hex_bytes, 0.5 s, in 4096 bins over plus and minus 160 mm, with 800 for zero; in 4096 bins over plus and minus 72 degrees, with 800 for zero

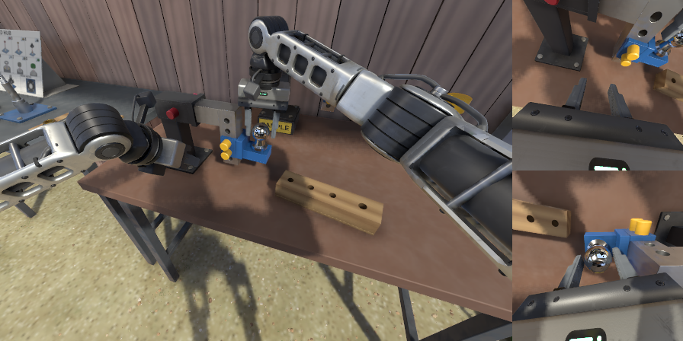R 12 269 470, -5 100 2, -99 -5 10, 53. L -167 295 385, 21 72 66, 95 0 -31, 40. Base. Camera 419, 0 65 76, 100 0 0

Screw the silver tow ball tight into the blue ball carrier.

7FF8047F68057F815A837800800800800800800A1B800800800
